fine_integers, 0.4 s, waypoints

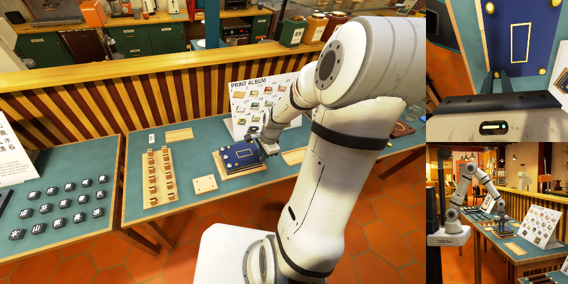R 464 16 65, 0 -1 -100, 91 42 0, 16. Base. Head 9 49. Camera 1 162 667, 65 10 -75, 16 -99 0
46425,1641,6486,16827,26464,-45,1650,0,0,0,1562,8549

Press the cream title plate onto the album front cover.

46420,1639,6866,16836,26470,-40,2634,-4,3,-1,1552,8552
